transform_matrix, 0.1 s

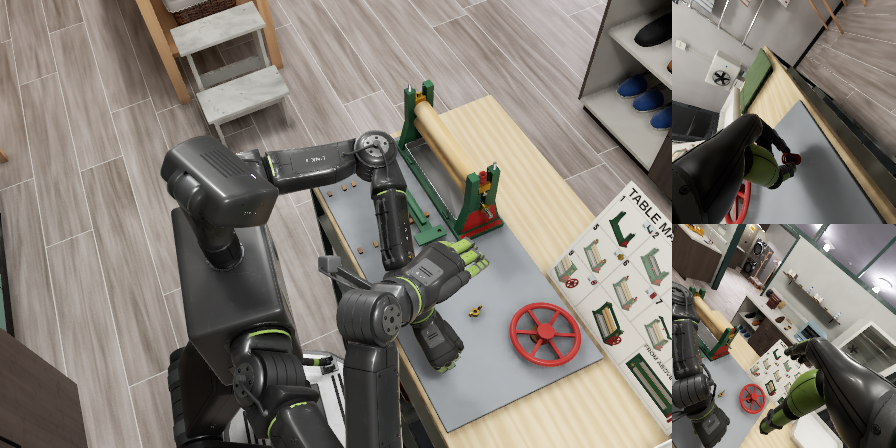R 349 -199 474, 29 17 -94, 81 47 34, 96, tips 15 -12 123, 21 106 124, 4 106 125, -13 107 122, -28 104 102. L 377 -177 63, 27 3 -96, -14 99 -1, 5, tips 15 -31 124, 16 -58 126, 7 -44 65, -10 -41 58, -21 -41 53. Base. Camera 161 -618 1310, 6 56 -82, 96 -26 -11
right matrix: -0.503 0.813 0.294 0.349 0.864 0.472 0.174 -0.199 0.003 0.342 -0.940 0.474; gripper: 0.096; thumb: 0.015 -0.012 0.123; index: 0.021 0.106 0.124; middle: 0.004 0.106 0.125; ring: -0.013 0.107 0.122; little: -0.028 0.104 0.102
left matrix: -0.954 -0.137 0.265 0.377 -0.133 0.991 0.031 -0.177 -0.267 -0.006 -0.964 0.063; gripper: 0.005; thumb: 0.015 -0.031 0.124; index: 0.016 -0.058 0.126; middle: 0.007 -0.044 0.065; ring: -0.010 -0.041 0.058; little: -0.021 -0.041 0.053
base: 0.000 0.000 0.000

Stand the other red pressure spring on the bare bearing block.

right matrix: -0.503 0.813 0.294 0.348 0.864 0.472 0.174 -0.199 0.002 0.341 -0.940 0.474
left matrix: -0.954 -0.138 0.266 0.390 -0.133 0.990 0.037 -0.137 -0.269 0.000 -0.963 0.086; gripper: 0.000; thumb: 0.016 -0.042 0.121; index: 0.018 -0.047 0.123; middle: 0.007 -0.044 0.064; ring: -0.010 -0.041 0.057; little: -0.021 -0.041 0.052
